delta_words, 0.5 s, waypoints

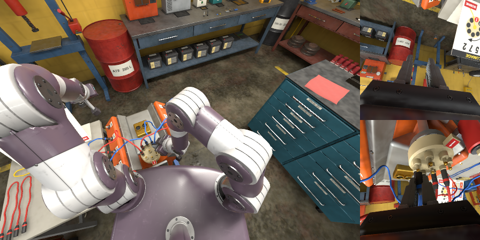R -132 707 287, -60 74 30, -46 -1 -89, 15. L -424 470 436, -36 73 58, -85 0 -53, 32. Base. Head 0 57. Camera 1744, 0 84 54, 100 0 0

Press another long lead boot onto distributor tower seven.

R down 11 tipaway 0 close 15 L right 0 B500500500
